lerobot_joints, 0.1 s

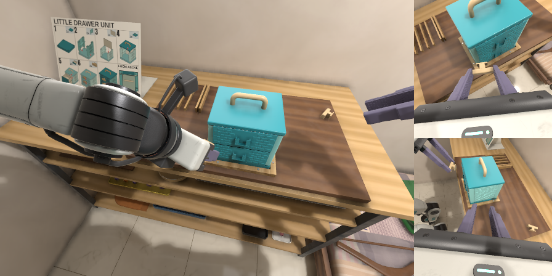R joints 48 100 -32 113 -50 66 -40, 418 -328 266, 40 58 -71, 82 -57 0, 34. L joints 110 31 -105 133 -117 63 77, 416 6 155, 50 -34 -80, -57 -82 -1, 55. Torso joints 299. Base. Camera 149 -1 487, 67 -1 -74, -1 -100 0
{"right_j1.pos": 47.8, "right_j2.pos": 99.8, "right_j3.pos": -32.4, "right_j4.pos": 113.0, "right_j5.pos": -49.8, "right_j6.pos": 66.3, "right_j7.pos": -40.3, "right_grip.pos": 26, "left_j1.pos": 110.0, "left_j2.pos": 31.2, "left_j3.pos": -104.7, "left_j4.pos": 132.8, "left_j5.pos": -117.2, "left_j6.pos": 62.9, "left_j7.pos": 76.8, "left_grip.pos": 43, "t1.pos": 298.8, "forward.pos": 0.0, "left.pos": 0.0, "turn_left.pos": 0.0}

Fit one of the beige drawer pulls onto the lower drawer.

{"right_j1.pos": 47.7, "right_j2.pos": 100.0, "right_j3.pos": -32.8, "right_j4.pos": 113.1, "right_j5.pos": -49.7, "right_j6.pos": 65.8, "right_j7.pos": -40.6, "right_grip.pos": 26, "left_j1.pos": 107.9, "left_j2.pos": 13.6, "left_j3.pos": -103.5, "left_j4.pos": 126.4, "left_j5.pos": -119.1, "left_j6.pos": 74.0, "left_j7.pos": 97.6, "left_grip.pos": 35, "t1.pos": 300.7, "forward.pos": 0.0, "left.pos": 0.0, "turn_left.pos": 0.0}
